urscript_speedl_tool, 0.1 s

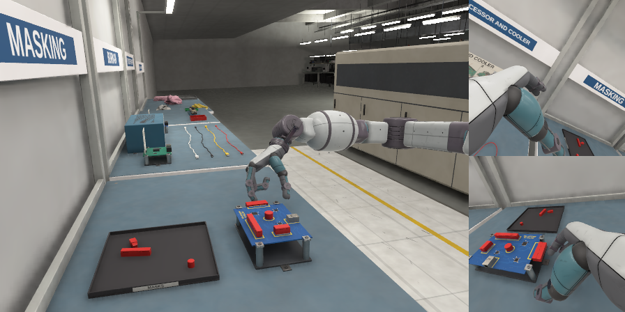R 92 372 934, 15 76 -63, -98 3 -20, 50, tips 21 10 153, 22 106 154, 9 54 93. L 247 77 249, -59 34 73, 81 26 53, 119, tips 21 14 152, 30 -130 154, 6 -130 154. Base. Camera 434, -1 26 97, 100 3 0

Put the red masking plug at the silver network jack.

speedl(in_tool([0.037, 0.094, -0.086, 0.06, -0.20, -0.06]), a=5) # right
rq_move(161) # right
set_thumb([0.000, 0.040, 0.000]) # right
set_index([0.000, -0.038, -0.001]) # right
set_middle([0.000, 0.000, 0.000]) # right
speedl(in_tool([0.000, 0.000, 0.000, 0.00, 0.00, 0.00]), a=5) # left
rq_move(0) # left
set_thumb([0.000, 0.000, 0.000]) # left
set_index([0.000, 0.000, 0.000]) # left
set_middle([0.000, 0.000, 0.000]) # left
set_base([-0.001, -0.001, -0.01])
